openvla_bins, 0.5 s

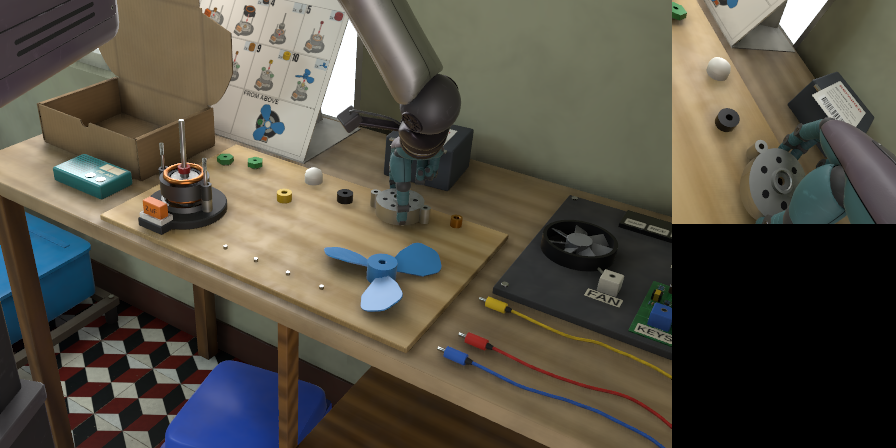R 100 -37 1137, -4 85 53, 3 -53 85, 67, tips 15 4 125, 24 87 126, 6 86 125, -10 40 64, -21 39 58. Base. Camera 583, 3 -86 -51

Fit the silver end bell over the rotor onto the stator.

82 86 102 128 128 128 138 128 129 128 128 126 128 128 126 128 128 128 124 128 128 125 128 128 128
